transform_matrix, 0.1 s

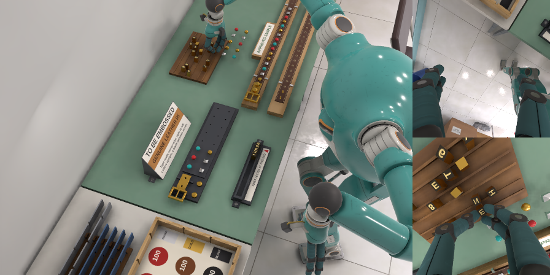R 471 -465 43, -2 -4 -100, -80 -61 4, 3, tips 0 -11 145, 12 12 147, -12 7 146. L 330 480 234, 0 0 -100, 0 -100 0, 126, tips 0 75 145, 12 -74 147, -12 -74 147. Base. Camera 634 978 1394, -5 -60 -80, -100 9 0
right matrix: 0.606 -0.795 -0.016 0.471 -0.795 -0.605 -0.043 -0.465 0.024 0.039 -0.999 0.043; gripper: 0.003; thumb: 0.000 -0.011 0.145; index: 0.012 0.012 0.147; middle: -0.012 0.007 0.146
left matrix: 1.000 0.001 0.001 0.330 0.001 -1.000 0.000 0.480 0.001 0.000 -1.000 0.234; gripper: 0.126; thumb: 0.000 0.075 0.145; index: 0.012 -0.074 0.147; middle: -0.012 -0.074 0.147
base: 0.000 0.000 0.000

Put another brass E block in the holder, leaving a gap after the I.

right matrix: 0.613 -0.790 -0.016 0.471 -0.789 -0.612 -0.043 -0.464 0.024 0.039 -0.999 0.065; gripper: 0.000; thumb: 0.000 -0.007 0.144; index: 0.012 0.008 0.146
